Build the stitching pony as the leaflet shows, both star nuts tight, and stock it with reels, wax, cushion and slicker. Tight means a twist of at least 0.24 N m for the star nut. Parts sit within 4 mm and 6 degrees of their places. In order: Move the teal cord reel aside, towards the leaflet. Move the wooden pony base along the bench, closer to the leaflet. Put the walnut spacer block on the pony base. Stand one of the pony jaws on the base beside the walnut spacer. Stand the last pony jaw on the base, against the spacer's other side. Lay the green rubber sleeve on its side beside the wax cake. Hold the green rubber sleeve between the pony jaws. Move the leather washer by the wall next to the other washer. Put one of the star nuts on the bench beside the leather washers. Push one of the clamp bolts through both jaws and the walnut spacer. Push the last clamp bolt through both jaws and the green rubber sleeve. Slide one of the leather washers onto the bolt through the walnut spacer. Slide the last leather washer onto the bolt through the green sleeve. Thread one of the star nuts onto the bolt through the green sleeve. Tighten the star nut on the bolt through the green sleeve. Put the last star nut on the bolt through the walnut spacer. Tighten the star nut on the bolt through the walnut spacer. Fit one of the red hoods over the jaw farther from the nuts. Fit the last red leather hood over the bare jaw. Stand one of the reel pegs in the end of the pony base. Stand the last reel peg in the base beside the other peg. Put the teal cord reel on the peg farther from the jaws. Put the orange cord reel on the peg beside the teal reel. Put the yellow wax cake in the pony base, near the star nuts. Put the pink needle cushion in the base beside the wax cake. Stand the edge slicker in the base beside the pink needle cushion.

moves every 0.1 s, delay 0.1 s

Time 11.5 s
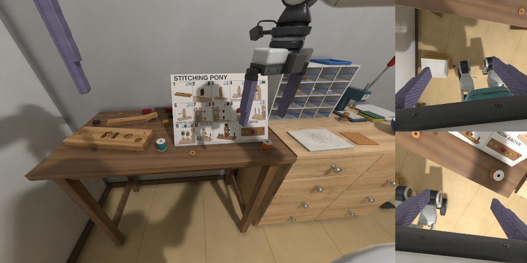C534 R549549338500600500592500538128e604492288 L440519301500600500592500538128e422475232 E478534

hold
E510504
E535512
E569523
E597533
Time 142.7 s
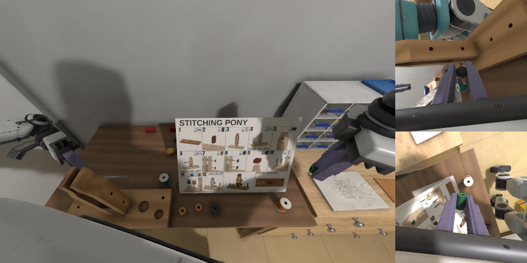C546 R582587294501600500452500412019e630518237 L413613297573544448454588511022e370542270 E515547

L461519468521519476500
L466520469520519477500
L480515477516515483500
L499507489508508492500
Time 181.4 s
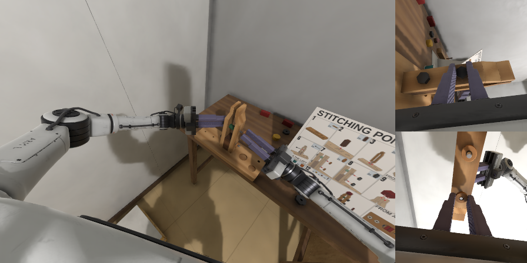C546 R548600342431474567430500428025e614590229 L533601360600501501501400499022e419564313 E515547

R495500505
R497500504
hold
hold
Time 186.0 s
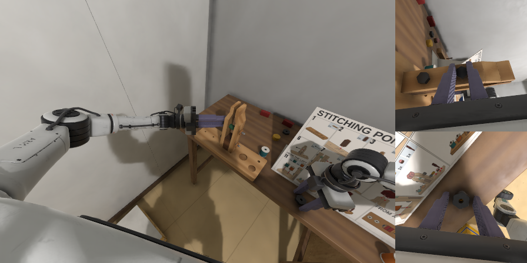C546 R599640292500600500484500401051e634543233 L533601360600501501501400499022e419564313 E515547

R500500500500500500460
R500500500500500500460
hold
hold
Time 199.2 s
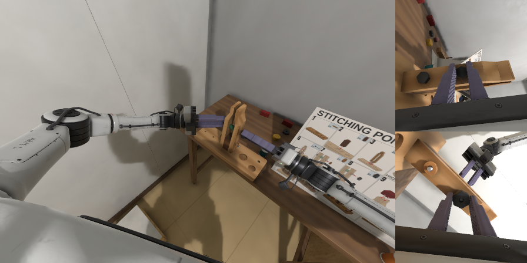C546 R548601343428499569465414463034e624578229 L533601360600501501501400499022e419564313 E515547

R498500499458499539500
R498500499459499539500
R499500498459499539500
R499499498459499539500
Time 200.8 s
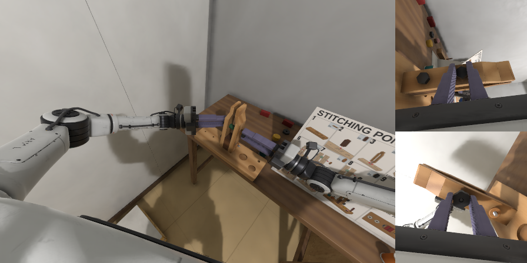C546 R547601343428500569513598513034e628557243 L533601360600501502501400499022e419564313 E515547

R500500499462499537500
R500500499477500523500
R500500500492500508500
hold
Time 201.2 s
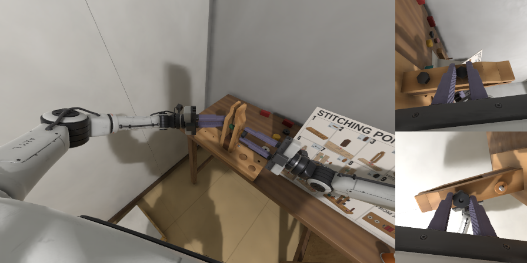C546 R547600343428500569471591470034e628554246 L533601360600501502501400499022e419564313 E515547

hold
R500500500500500500510
R500500500500500500509
hold
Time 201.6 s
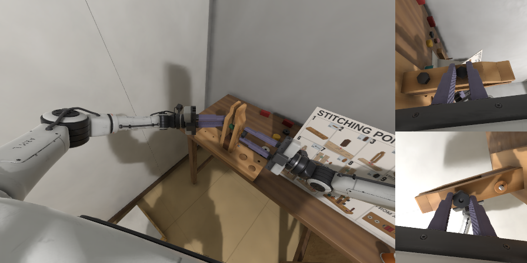C546 R547600343428500569471591469034e627554246 L533601360600501502501400499022e419564313 E515547

hold
hold
hold
R500500500503500497500
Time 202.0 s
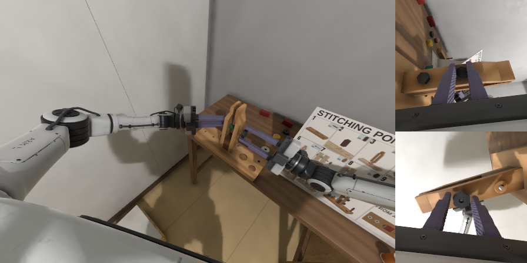C546 R547600343428500569471591469043e628554246 L533601360600501501501400499022e419564313 E515547

R500500500518500483500
R500501499533499469500e500505497
R500500499540500462500
R499500500541500461500
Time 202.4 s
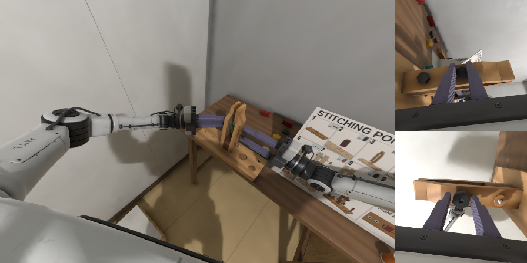C546 R547601343427500569502600503043e628555245 L533601360600501501501400499022e419564313 E515547

R500501500541500461500
R501500500541500461500
R500500500541500461500e501508492
R499499500541500461500
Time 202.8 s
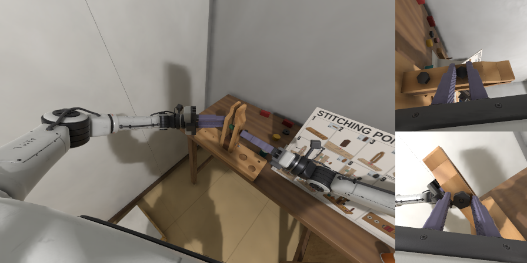C546 R547601343427500569554562557043e628560241 L533601360600501501501400499022e419564313 E515547

R500500500541500461500
R500500499541500461500
R501500500541501461500e499510493
R500500500541500461500
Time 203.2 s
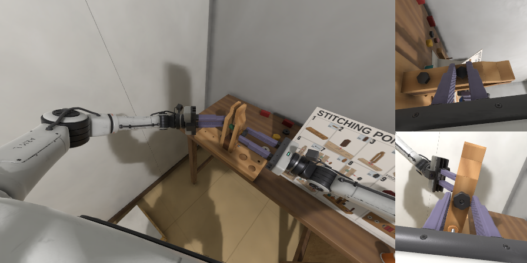C546 R547601343427500569567479571043e628565238 L533601360600501501501400499022e419564313 E515547

R500500500541500461500
R500500500542500461500
R500500500542500461500
R500500500541500461500
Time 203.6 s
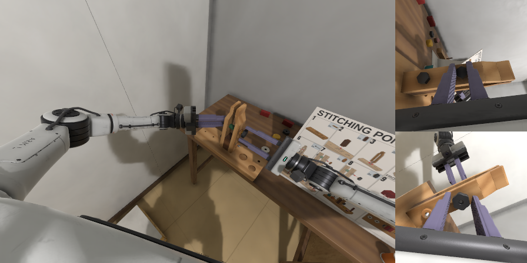C546 R547600343427500569532411534043e627570235 L533601360600501501501400499022e419564313 E515547

R500500500541500461500
R500500500541500462500e496511493
R500501500541500462500
R499500500541500461500
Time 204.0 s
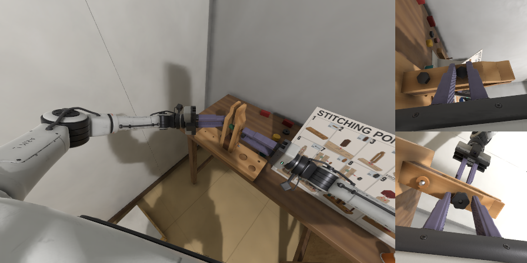C546 R547601343427500569474407473043e625575232 L533601360600501501501400499022e419564313 E515547

R499500500541500461500
R500500500541500461500
R500500500541500462500
R500500500541500462500e493512494
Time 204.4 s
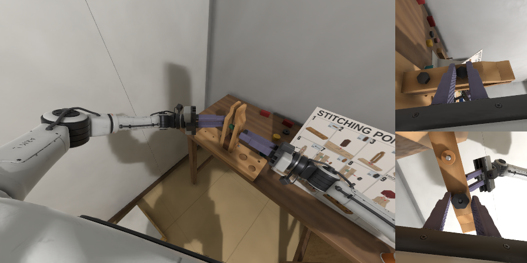C546 R547601343427500569434470431043e622581228 L533601360600501501501400499022e419564313 E515547

R500500500541500461500
R500499500541500461500
R500500500541500461500
R500500500538500464500
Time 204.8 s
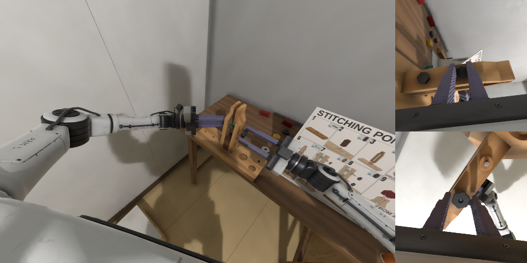C546 R547600343428500569442553439043e619586226 L533601360600501501501400499022e419564313 E515547

R500500500523500478500
R500500500508500493500
R500500500
hold
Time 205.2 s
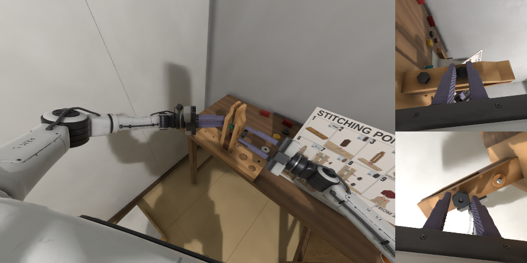C546 R547601342428500569460582459043e616591224 L533601360600501501501400499022e419564313 E515547

R500500500499500500479
hold
hold
hold
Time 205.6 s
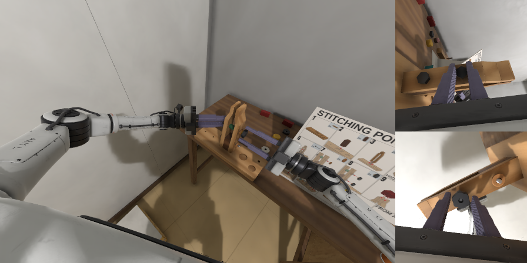C546 R547601343428500569461582458041e616590224 L533601360600501501501400499022e419564313 E515547

hold
hold
R500500500498500503500
R500500500483500517500
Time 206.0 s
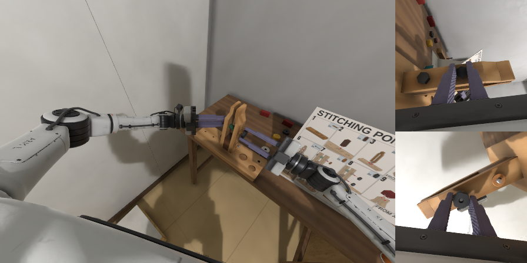C546 R547601343428500569460581458035e616590224 L533601360600501501501400499022e419564313 E515547

R499500500467500532500e510486506
R499500500460500538500
R500500500459499539500
R500501500459499539500
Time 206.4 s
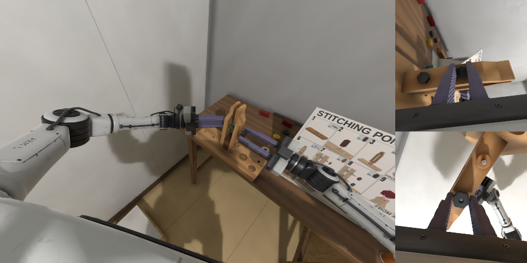C546 R547601343428500569433527431035e619586226 L533601360600501501501400499022e419564313 E515547

R499501499459499539500
R499501499458499538500
R499501499458499538500
R499501499459499539500
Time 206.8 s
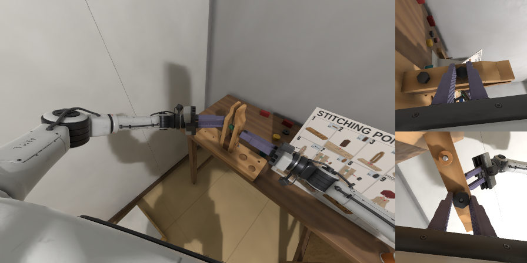C546 R547601343428500569443443440035e622581229 L533601360600501501501400499022e419564313 E515547

R499500499459499539500e507485509
R499500499458499538500
R499500500458499538500
R499500499459499539500
